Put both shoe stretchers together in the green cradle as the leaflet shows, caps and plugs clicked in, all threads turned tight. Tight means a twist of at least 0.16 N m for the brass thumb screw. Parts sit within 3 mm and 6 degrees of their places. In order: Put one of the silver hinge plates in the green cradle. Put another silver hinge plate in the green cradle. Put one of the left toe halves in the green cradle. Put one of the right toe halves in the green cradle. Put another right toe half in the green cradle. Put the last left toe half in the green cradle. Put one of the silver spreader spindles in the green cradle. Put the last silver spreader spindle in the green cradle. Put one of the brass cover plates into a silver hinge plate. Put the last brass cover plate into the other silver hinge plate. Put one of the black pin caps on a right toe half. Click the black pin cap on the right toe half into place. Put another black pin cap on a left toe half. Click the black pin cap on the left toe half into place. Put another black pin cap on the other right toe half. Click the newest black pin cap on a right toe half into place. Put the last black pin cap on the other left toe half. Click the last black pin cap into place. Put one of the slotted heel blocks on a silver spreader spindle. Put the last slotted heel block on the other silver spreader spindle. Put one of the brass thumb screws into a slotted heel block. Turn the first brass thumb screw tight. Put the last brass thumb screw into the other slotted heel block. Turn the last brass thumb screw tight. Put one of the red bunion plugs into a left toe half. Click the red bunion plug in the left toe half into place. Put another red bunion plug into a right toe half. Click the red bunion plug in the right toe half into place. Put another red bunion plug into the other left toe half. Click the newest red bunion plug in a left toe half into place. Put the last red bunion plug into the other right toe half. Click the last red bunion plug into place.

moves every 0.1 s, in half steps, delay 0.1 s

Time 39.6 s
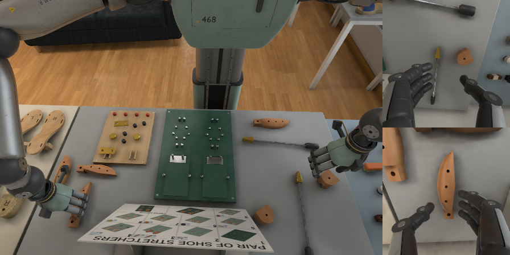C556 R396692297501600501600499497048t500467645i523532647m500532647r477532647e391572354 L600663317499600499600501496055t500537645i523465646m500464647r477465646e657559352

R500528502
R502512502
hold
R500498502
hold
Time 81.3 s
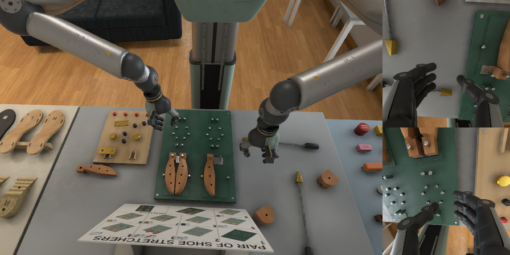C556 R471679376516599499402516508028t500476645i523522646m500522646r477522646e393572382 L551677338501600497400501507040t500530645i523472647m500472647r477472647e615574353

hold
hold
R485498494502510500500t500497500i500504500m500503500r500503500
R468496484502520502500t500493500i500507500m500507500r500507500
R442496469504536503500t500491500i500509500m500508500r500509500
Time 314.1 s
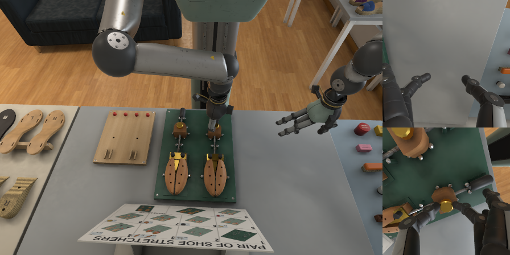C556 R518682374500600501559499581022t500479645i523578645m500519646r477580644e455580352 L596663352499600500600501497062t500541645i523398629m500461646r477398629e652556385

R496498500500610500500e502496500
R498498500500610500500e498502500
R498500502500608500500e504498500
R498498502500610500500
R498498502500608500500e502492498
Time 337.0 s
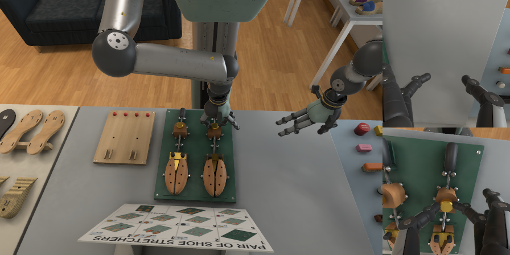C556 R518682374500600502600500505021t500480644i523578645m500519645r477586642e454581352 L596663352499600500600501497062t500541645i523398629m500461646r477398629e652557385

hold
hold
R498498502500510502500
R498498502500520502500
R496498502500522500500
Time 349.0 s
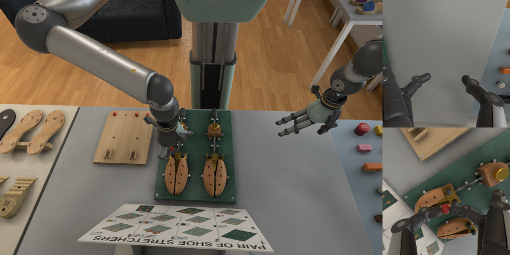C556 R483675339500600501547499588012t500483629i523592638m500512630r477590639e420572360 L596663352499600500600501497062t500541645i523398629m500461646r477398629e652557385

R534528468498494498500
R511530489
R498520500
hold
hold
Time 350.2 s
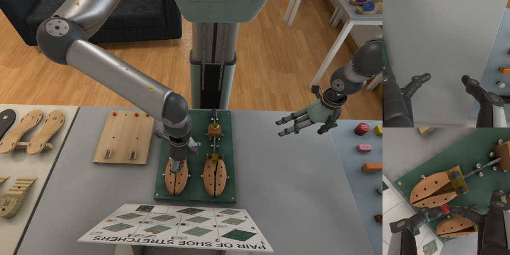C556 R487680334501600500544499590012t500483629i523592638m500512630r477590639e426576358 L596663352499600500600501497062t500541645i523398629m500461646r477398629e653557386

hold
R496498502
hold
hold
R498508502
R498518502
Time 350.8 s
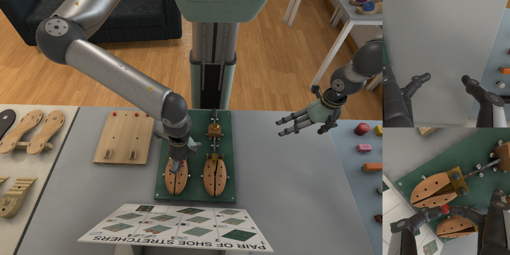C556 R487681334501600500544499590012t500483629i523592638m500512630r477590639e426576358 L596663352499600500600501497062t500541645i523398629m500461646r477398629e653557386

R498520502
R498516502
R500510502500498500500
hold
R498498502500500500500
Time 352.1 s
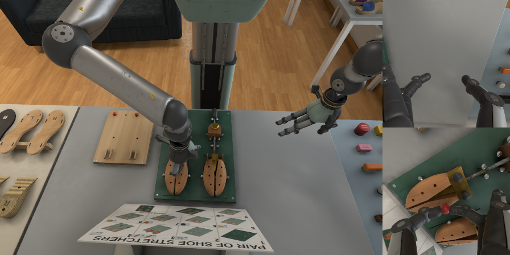C556 R487686334501600501544499590012t500483629i523592638m500512630r477590639e427579358 L596663352499600500600501497062t500541645i523398629m500461646r477398629e653557386

R498504502
hold
hold
hold
hold
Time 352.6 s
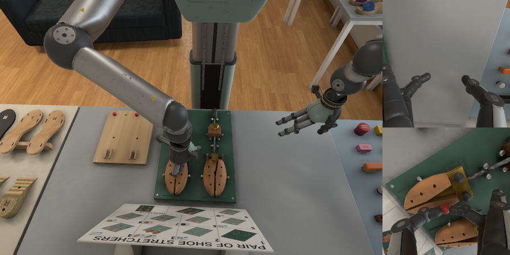C556 R487687334501600501544499590012t500483629i523592638m500512630r477590639e427580358 L596663352499600500600501497062t500541645i523398629m500461646r477398629e653557386

R498500502t500502499m500498499
R498502502t500500501m500499500r500501500
Rt500499500m500501500
R498500502
Rt500498499m500501499r500500501
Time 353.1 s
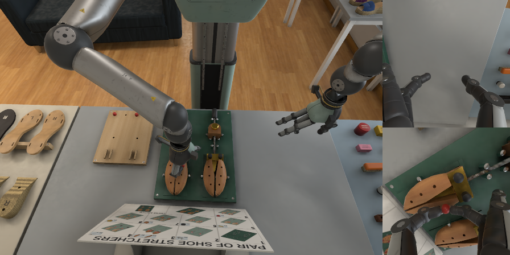C556 R487688334501600501544499590014t500482629i523592638m500514630r477590639e427580358 L596663352499600500600501497062t500541645i523398629m500461646r477398629e653557386

R498498502m500501500r500498501
R498490502t500495500m500505500r500499501
R498480502t500496500m500504500
R498476502t500498500i500504497m500504500r500506496
R498480502i500506496r500509493
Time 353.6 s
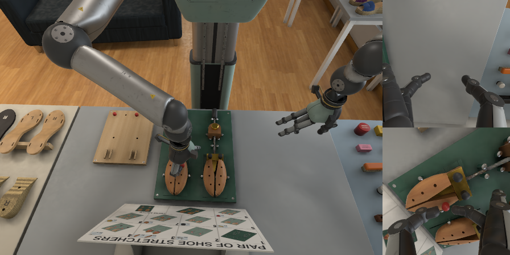C556 R487685334500600501544499590022t500478628i523592638m500518630r477590640e426578358 L596663352499600500600501497062t500541645i523398629m500461646r477398629e653557386

R498486500r500507495
Ri500504496
Rt500500501i500504497r500510492
Rr500507494
Ri500505496m500501500r500504496
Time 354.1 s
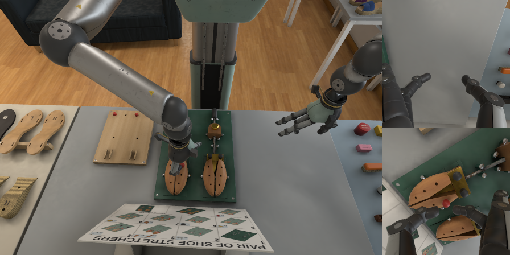C556 R487683334501600501544499590023t500478629i523597634m500519630r477599632e426578358 L596663352499600500600501497062t500541645i523398629m500461646r477398629e653557386

Rr500504497
Ri500504496
Ri500503497r500503498
Ri500503497r500504496
Rr500502498
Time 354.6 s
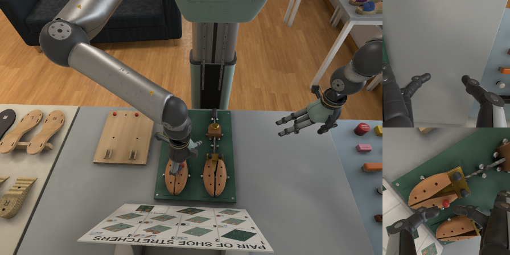C556 R487683334500600501544499590024t500478629i523599632m500520630r477601631e426578358 L596663352499600500600501497062t500541645i523398629m500461646r477398629e653557386

Rt500502500m500499501
Rt500505500i500503497m500495501
Rt500505500m500495500
Rt500504500m500494500
Rt500503500m500494500
Rt500503500m500495500
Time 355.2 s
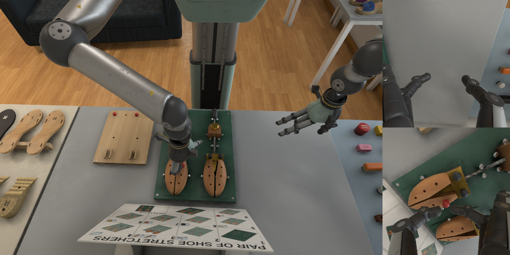C556 R487683334500600501544499590014t500483629i523599633m500514631r477602629e426578358 L596663352499600500600501497062t500541645i523398629m500461646r477398629e653557386

Rt500503500m500494500
Rt500504499m500494499
R498500502t500504500m500494500
R498506502t500505500
R498514502m500497500
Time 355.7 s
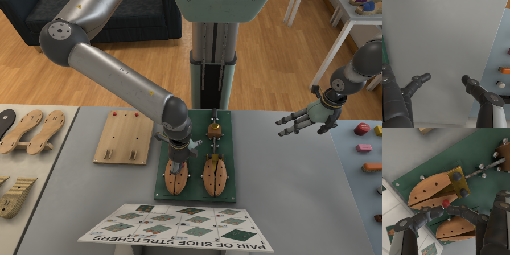C556 R487683334501600501544499590001t500487629i523599633m500506631r477602629e426578358 L596663352499600500600501497062t500541645i523398629m500461646r477398629e653557386

R498518502t500505500
R498516502t500505500
R499522504t500504500
R499526504t500504500
R499526506t500505497i500502498m500490495r500498502
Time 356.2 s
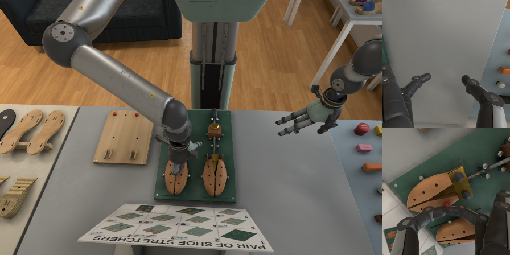C556 R487686333500600500544500590000t500491628i523599633m500506629r477602629e427579358 L596663353499600499600501497062t500541645i523398629m500461646r477398629e652557385

Rt500510493i500499500m500481488r500494505
Rt500515490i500497503m500474482
Ri500495503m500477485r500494505
R499518506t500514493i500498502m500478486r500495504
R499502506t500507497i500501500m500486493r500498501
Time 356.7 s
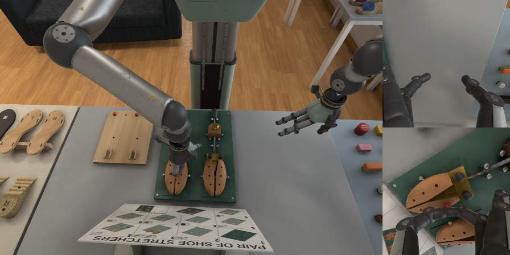C556 R487686333501600500544499590000t500492625i523593637m500504626r477596634e427580358 L596663353499600500600501497062t500541645i523398629m500461646r477398629e652557385

R495484509t500495502i500507495m500503501r500504497
R475466525500504502500t500487503i500507494m500516503r500508493e471474508
R447452547500508500500t500486504i500504496m500517503
R422470568500510500500t500489503i500504496r500503497
R405490580500512500500t500494501r500504496
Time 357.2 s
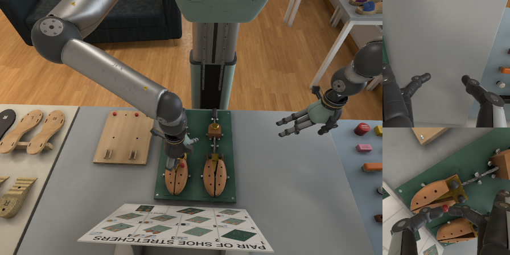C556 R479679340500600501547499588018t500481629i523597634m500517630r477599632e414575364 L596663352499600500600501497062t500541645i523398629m500461646r477398629e653557385

R398498585500514500500i500504496r500504496
R398500585500514500500
R400502585500514500500e410488590
R400500587500514500500e414486603
R400498585500514500500e421484614
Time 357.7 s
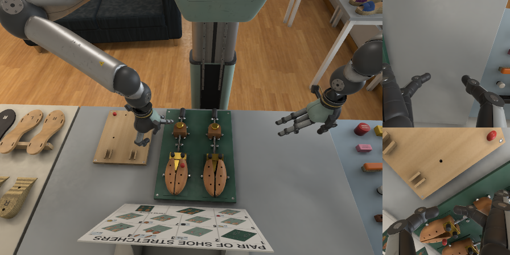C556 R452679364500600500558500581025t500477629i523596635m500520630r477598633e388572389 L596663352499600500600501497062t500541645i523398629m500461646r477398629e653557386

R400500587502514500500r500504496
R402500585502514500500
R398500587500514500500
R400500587500514500500
R404504584500514500500r500504496
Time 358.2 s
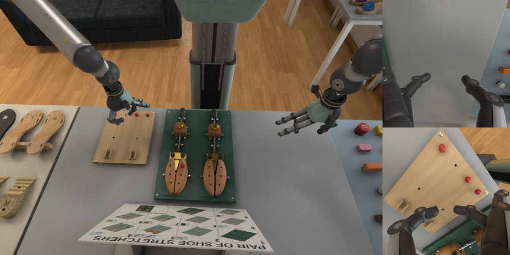C556 R425679387501600500569499573025t500477629i523596635m500520630r477598633e373566429 L595663352499600500600501497062t500541645i523398629m500461646r477398629e652557385

R420522570500512502500
R440542554500508502500
R467546528500504500500r500506494
R489536507
R498520502
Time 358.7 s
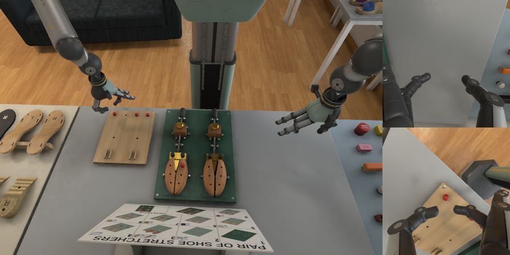C556 R409687401501600500574499567025t500477629i523596635m500520630r477598633e373564443 L595663353499600500600501497062t500541645i523398629m500461646r477398629e652557385

Rr500504496
hold
hold
hold
hold
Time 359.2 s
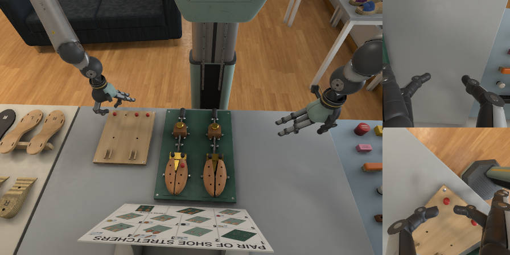C556 R409689401501600500574499567025t500477629i523596635m500520630r477599633e373564442 L595663353499600500600501497062t500541645i523398629m500461646r477398629e652557385

Rr500504496
hold
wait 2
Rr500504496
R502500502
R504500500
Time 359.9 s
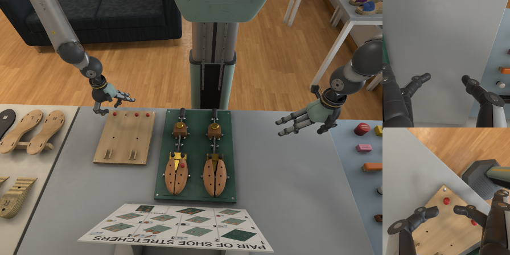C556 R409689401501600500574499567025t500477629i523596635m500520630r477598633e373564442 L595663353499600500600501497062t500541645i523398629m500461646r477398629e652557385

hold
Rr500504496
hold
hold
R502510502
R502522502r500504496
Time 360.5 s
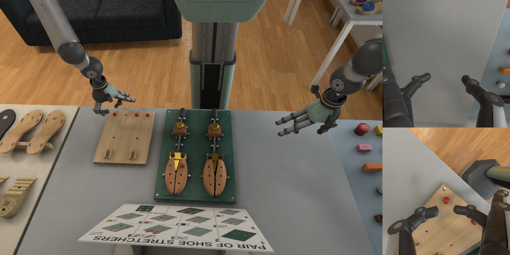C556 R409689401501600500575499567025t500477629i523596635m500520630r477598633e373565441 L595663353499600500600501497062t500541645i523398629m500461646r477398629e652557385

R502528502
R500530504
R502528502
R500522502r500504496
R500510502
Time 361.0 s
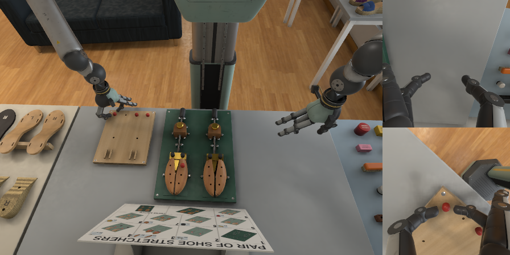C556 R410697401501600500574499567025t500477629i523596635m500520630r477597634e373568435 L595663352499600500600501497062t500541645i523398629m500461646r477398629e652557385

R500504504
Rm500501501
Rr500504497
hold
Rt500500501m500501502
Rr500504496
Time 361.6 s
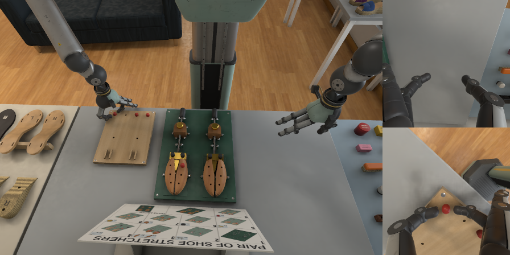C556 R410698401501600500575499567025t500477628i523596635m500520630r477599632e373568435 L596663352499600500600501497062t500541645i523398629m500461646r477398629e652557385

Rm500502502
Rr500504497
Rt500500502r500502498
Rt500501501i500506494m500500502r500503497
R500502504t500505501m500496501
R500500504
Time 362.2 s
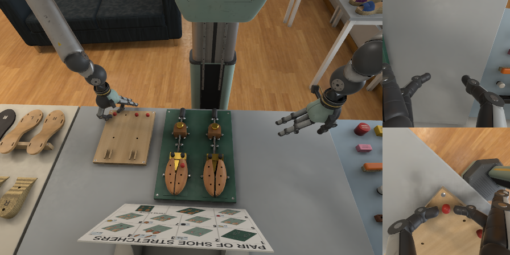C556 R410698401501600500575499567024t500478629i523597634m500520630r477602630e373567435 L596663352499600500600501497062t500541645i523398629m500461646r477398629e652557385

Rm500495500
Rt500503500m500495500
Rt500503500m500495500
Rm500495500
Rt500499500m500499500
Rt500500499i500503497m500497498r500498502
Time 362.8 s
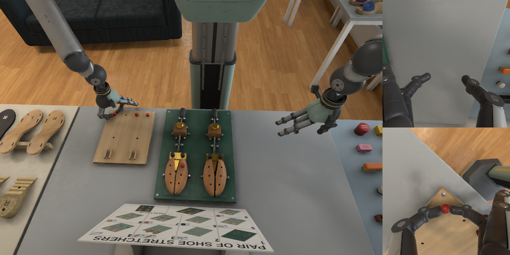C556 R410697401501600500575499567013t500483629i523598633m500513631r477602629e373567435 L595663352499600500600501497062t500541645i523398629m500461646r477398629e652557385

Rt500501498i500499500m500496497r500494505
Rt500503499i500497502m500495498
Ri500497502m500496499r500494505
R500496502i500499501r500494505
R500482502r500493505
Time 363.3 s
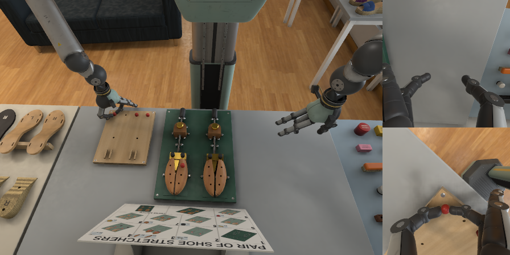C556 R409697401501600500574499567012t500483628i523590639m500512630r477595635e373567435 L595663352499600500600501497062t500541645i523398629m500461646r477398629e652557385

R500468502t500503499i500502499m500495498r500493505
R502454500
R506442497500502500500r500496503
R513436488500504500500
R521436477500506500500
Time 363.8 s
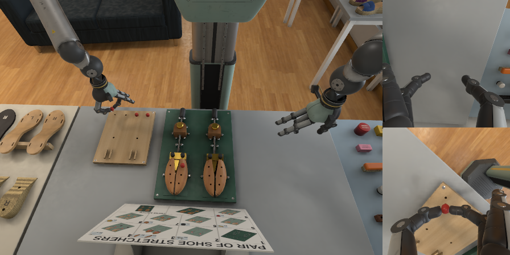C556 R411684400501600500575499566011t500483629i523592638m500512630r477588641e373563443 L595663353499600500600501497062t500541645i523398629m500461646r477398629e652557385

R541446455500514500500t500504499i500499500r500502499
R558462432500520500500
R572480415502524500500i500498501r500503498
R577494408502526500500i500495503
R583498403500528500500e533522355
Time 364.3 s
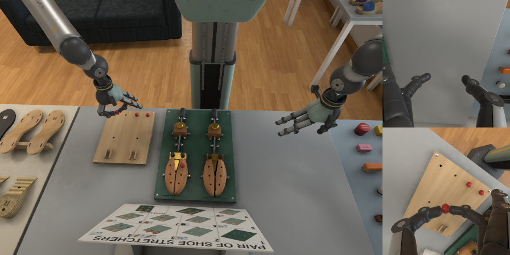C556 R426676381501600501586499551011t500483629i523589639m500512630r477590639e375568420 L595663352499600500600501497062t500541645i523398629m500461646r477398629e652557385

R585498407500528500500e545516359
R582498409500526500500t500503498i500497502e557516372
R581498409500526500500e564518383
R581498407498528500500e573514390
R580498410498528500500
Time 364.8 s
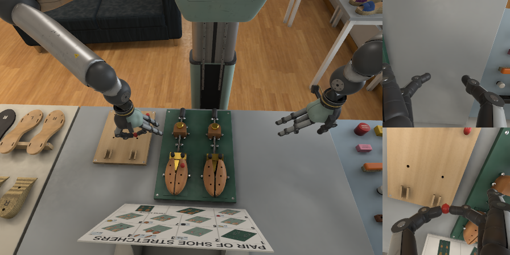C556 R448676354501600501596499526011t500483629i523584642m500512630r477590639e390572386 L596663353499600500600501497062t500541645i523398629m500461646r477398629e652557385

R579498408500526500500
R581498407500526500500
R582498409500528500500
R578500412498528500500
R567512421498522500500
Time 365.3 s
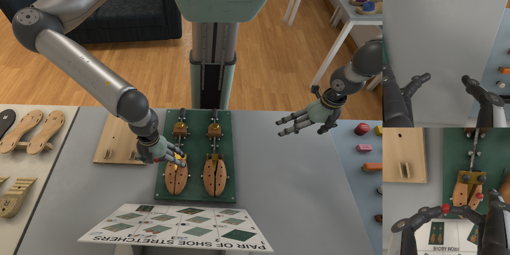C556 R470676328500600501600500500011t500483629i523584643m500512630r477590639e414576364 L596663352499600500600501497062t500541645i523398629m500461646r477398629e652557385

R553522439498518500500
R528528466
R509528489
R498518502
hold
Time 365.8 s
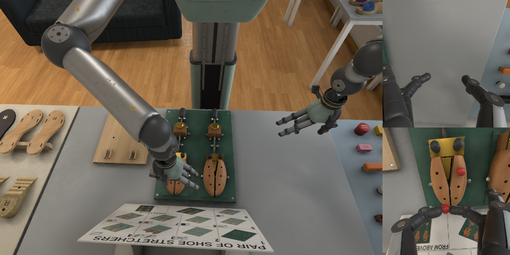C556 R478683319500600501600500492011t500483629i523584643m500512630r477590639e425581359 L596663352499600500600501497062t500541645i523398629m500461646r477398629e653557386

R496500502500502500500
hold
hold
hold
hold
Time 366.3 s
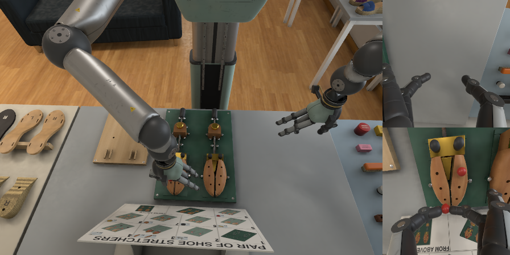C556 R478683319500600501600500492011t500483629i523584643m500512630r477590639e425581359 L596663352499600500600501497062t500541645i523398629m500461646r477398629e653557386

hold
hold
hold
R496498502
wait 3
R496506502
R494516501
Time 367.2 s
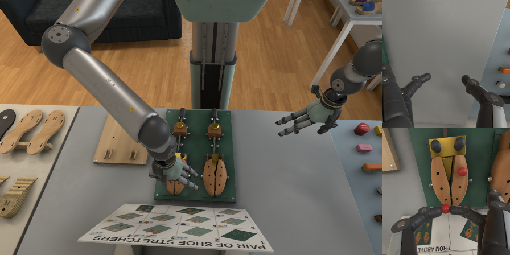C556 R477683319500600501600500492011t500483629i523584643m500512630r477590639e425581360 L596663352499600500600501497062t500541645i523398629m500461646r477398629e653557386

R496518500
R498514500
R498508502
hold
hold
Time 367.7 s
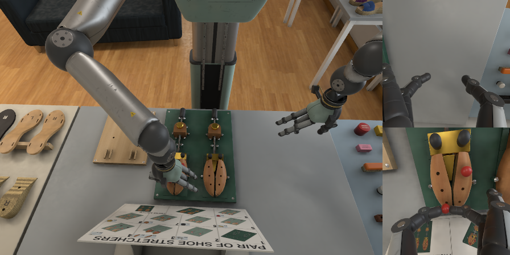C556 R477687318500600501600500492011t500483629i523584643m500512630r477590639e426583360 L596663352499600500600501497062t500541645i523398629m500461646r477398629e653557386

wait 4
R498504502
R500508502e508500497
R500510502e508498497
R500508500
R500506502
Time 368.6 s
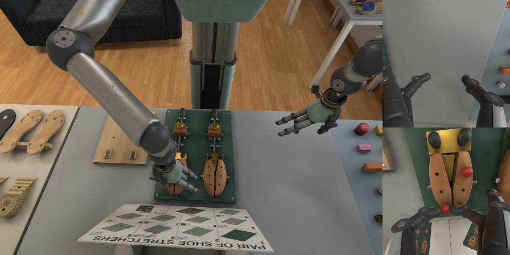C556 R477689318500600501600500492011t500483629i523584643m500512630r477590639e427583359 L596663352499600500600501497062t500541645i523398629m500461646r477398629e653557386

hold
hold
hold
hold
R500500502
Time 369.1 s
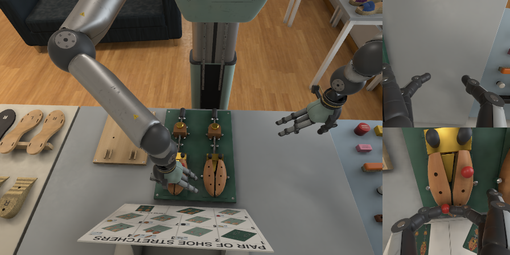C556 R477689318500600501600500492011t500483629i523584643m500512630r477590639e427583359 L596663352499600500600501497062t500541645i523398629m500461646r477398629e653557386

R500502502
R500502502
hold
hold
Rt500502499i500501499m500496498
Rt500501500i500500499m500499500
